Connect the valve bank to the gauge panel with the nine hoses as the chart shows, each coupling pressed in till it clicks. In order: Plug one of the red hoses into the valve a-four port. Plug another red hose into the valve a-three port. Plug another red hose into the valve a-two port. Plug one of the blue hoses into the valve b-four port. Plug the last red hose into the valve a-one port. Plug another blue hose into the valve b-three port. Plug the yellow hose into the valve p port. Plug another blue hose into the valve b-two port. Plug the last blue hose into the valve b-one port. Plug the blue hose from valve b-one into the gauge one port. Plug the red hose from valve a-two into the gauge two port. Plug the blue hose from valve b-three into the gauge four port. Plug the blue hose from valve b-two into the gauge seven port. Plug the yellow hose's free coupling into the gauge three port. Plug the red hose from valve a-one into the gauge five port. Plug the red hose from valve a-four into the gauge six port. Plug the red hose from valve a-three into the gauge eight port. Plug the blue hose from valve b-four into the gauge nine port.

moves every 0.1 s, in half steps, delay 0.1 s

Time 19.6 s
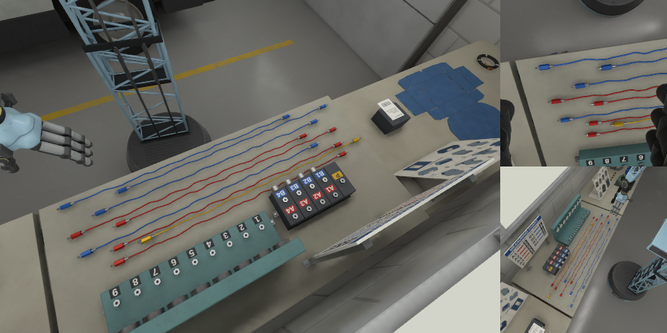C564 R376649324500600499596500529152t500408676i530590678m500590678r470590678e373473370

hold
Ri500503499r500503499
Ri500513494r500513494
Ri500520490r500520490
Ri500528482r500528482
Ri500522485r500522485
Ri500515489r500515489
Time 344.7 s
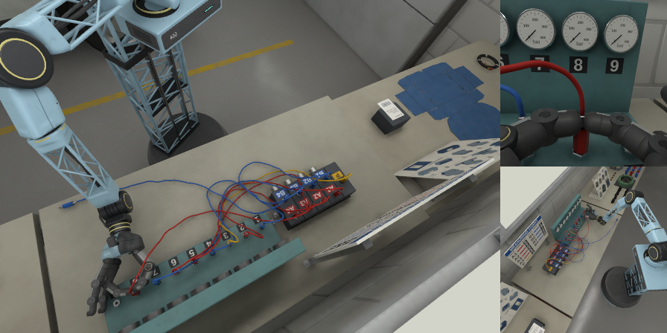C564 R428698243538501407407500462001t500486658i530594677m500510661r470595676e380595355

Rt500494500i500502499m500506500r500502499
Rt500490500i500516492m500511500r500515492
Rt500490499i500517491m500512499r500517491
Rt500494500i500516490m500507500r500517490
Rt500498500i500513490m500503500r500515489
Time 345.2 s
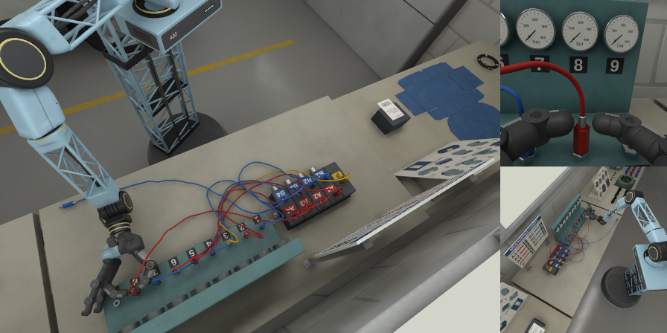C564 R428699243538501407407500462022t500476658i530610668m500521660r470610668e380595355

Ri500513490r500513490
R496500510i500511492r500510492
R490498528i500507495
R478496552
R471494576
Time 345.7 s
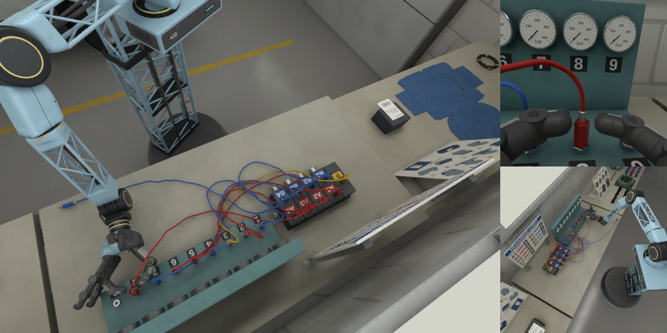C564 R426698248537501407407500463023t500476658i530624658m500522660r470624658e378593357

R465490590502498502500r500501499
R463486592506492506500
R465480580508486514500
R469480564508480522500
R470480552508476528500
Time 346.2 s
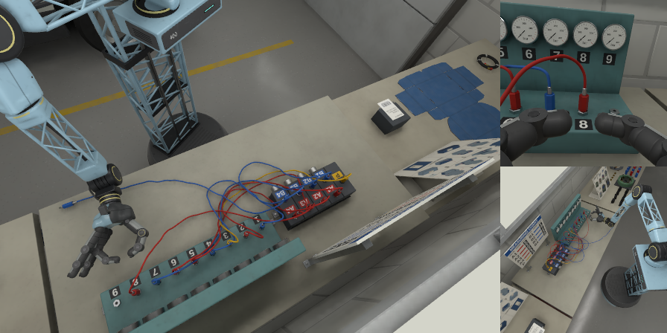C564 R418695269543509410410494456023t500476658i530624657m500522660r470625657e371578362

R468482546508474532500
R462484542508474534500e504428520
R458486538508474534500
R454490536508476534500
R452492534508476534500
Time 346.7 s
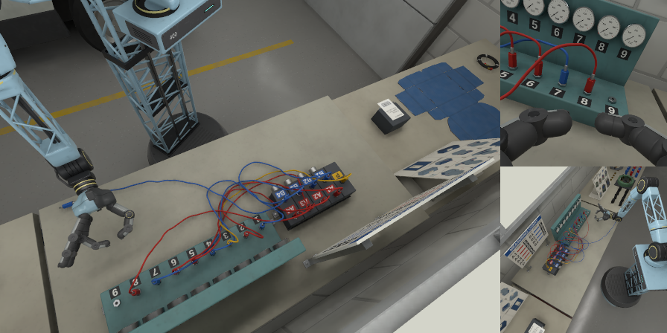C564 R409692280556529422426475438022t500476658i530624657m500522660r470625657e372561367

R454494532508476534500
R452494530508476534500
R452496530508478534500
R452498530508478534500
R454496528508478534500
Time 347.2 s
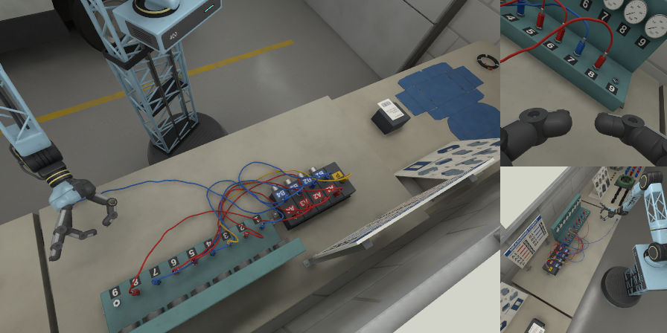C564 R397691288558550435449461424023t500476658i530624657m500522660r470625657e377549370

R454498526508478536500
R454498526508478536500
R456498528510478536500
R454498528510480534500
R456498526510478534500
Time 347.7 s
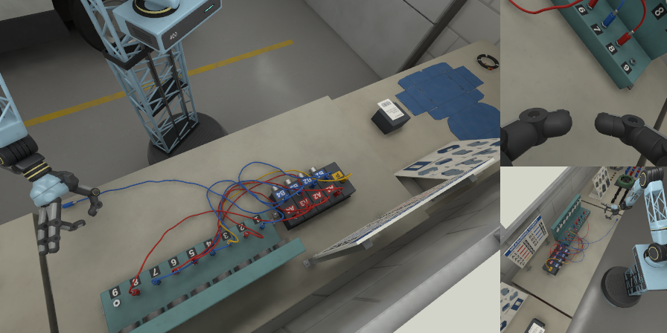C564 R386691295551570450476455414022t500476658i530624657m500522660r470625657e386541371

R456500526510478534500
R458500524510478534500
R456500524510478534500e540482500
R456502524512478534500e542484498
R458504526512478534500
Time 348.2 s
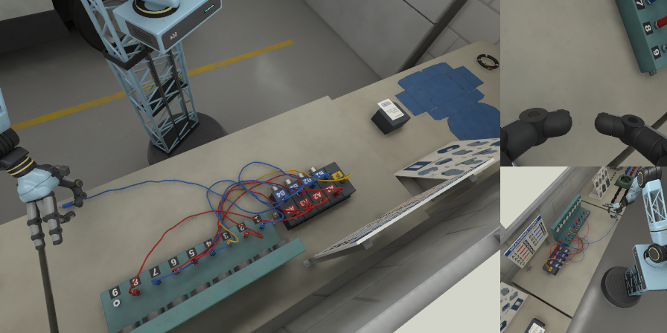C564 R374692302537586464505460409022t500476658i530624657m500522660r470625657e395536371

R460504524512478534500
R460504524512478534500
R460504524514478534500
R460506524514476532500
R462508524514476532500
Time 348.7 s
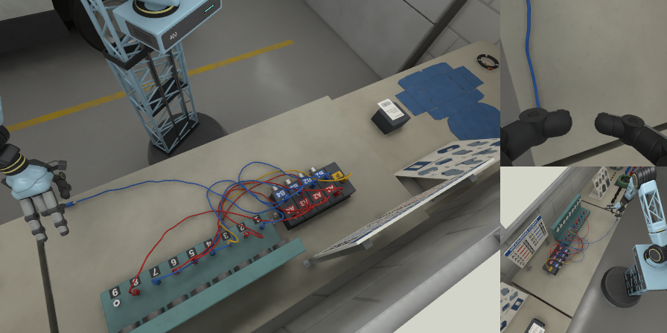C564 R363694309517596479533474409023t500476658i530624657m500522660r470625657e407536368

R458512526514478530500e550516482
R456518528516480530500e546522480
R456528526514486524500
R464536522510492514500
R476538516
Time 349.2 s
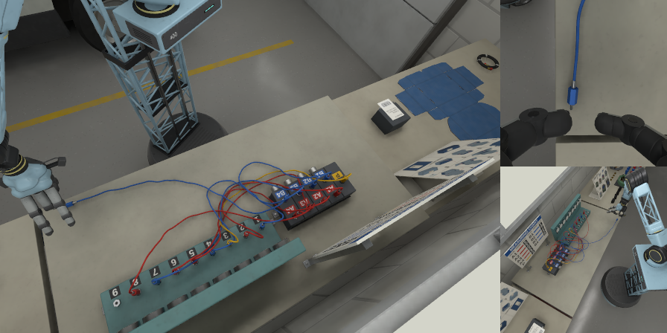C564 R353699316500600491549492413023t500476658i530624657m500522660r470625657e414541363

R488530508
R496518504
hold
hold
hold
R506516498500502502500
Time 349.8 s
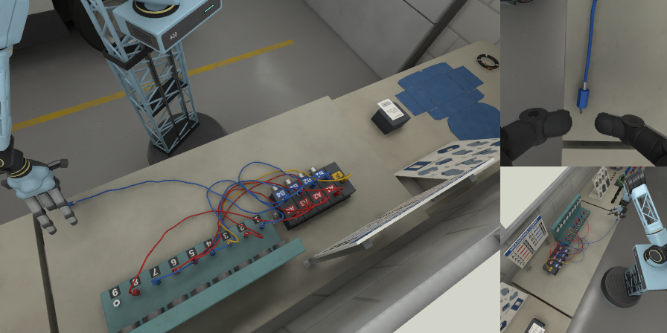C564 R351703317499600492549493413023t500476658i530624657m500522660r470625657e412544362

R512534498500506502500
R516556498500510500500
R514564498498512500500e488540482
R508564500e482540484
R504556500498504502500e482536486
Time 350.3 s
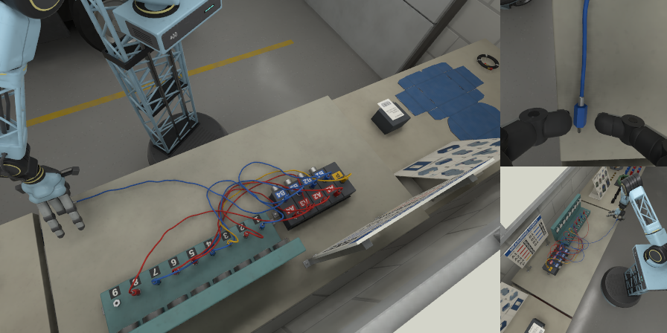C564 R354716316498600492543493410023t500476658i530624657m500522660r470625657e412553358

R502540500e486528490
R502528502e488518494
R500512502500500500500e492508498
hold
hold
